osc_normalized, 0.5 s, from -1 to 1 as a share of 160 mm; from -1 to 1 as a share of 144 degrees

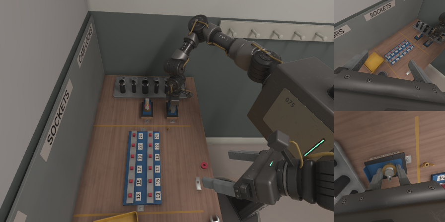R 313 -499 50, 0 0 -100, 34 94 0, 37. L 472 62 515, 47 -63 -62, -88 -40 -26, 110. Base. Camera 689 191 935, -29 -58 -76, -93 36 7

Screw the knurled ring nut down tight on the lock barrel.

[0.002, 0.001, -0.001, 0.000, 0.000, -0.062, 0.17, 0.000, 0.000, 0.000, 0.000, 0.000, 0.000, -1.00, 0.000, 0.000, 0.000]
